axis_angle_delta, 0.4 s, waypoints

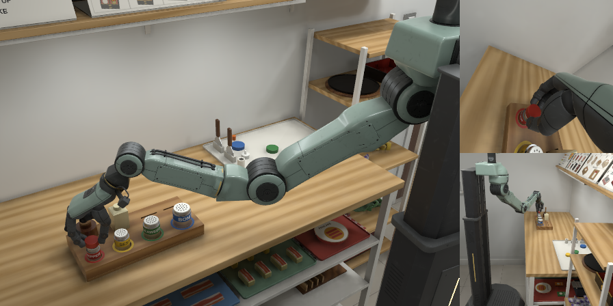R 333 747 105, 0 0 -100, 32 95 0, 29, tips 20 31 149, 31 79 150, 8 79 150, -13 51 67. Base. Camera -670 796 928, 79 -35 -51, -40 -92 2

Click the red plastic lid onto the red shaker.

position: 0.0 -0.1 -1.8; gripper: 1.4; thumb: 0.1 1.7 -0.4; index: -0.1 -0.7 -0.2; middle: 0.0 -0.9 -0.3; ring: 0.0 0.0 0.0
base: 0.0 0.0 0.1
